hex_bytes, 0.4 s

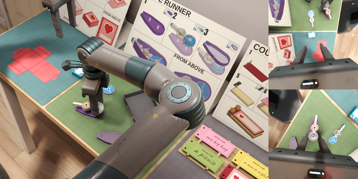R -111 960 751, 0 100 0, 21 0 98, 43. L -224 791 961, 0 100 0, -55 -1 -83, 60. Base. Camera 999, 1 76 65, 100 -2 0

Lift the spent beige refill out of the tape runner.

47A87273A7FE7FCA24B1CC4067C88080080080087E800800800
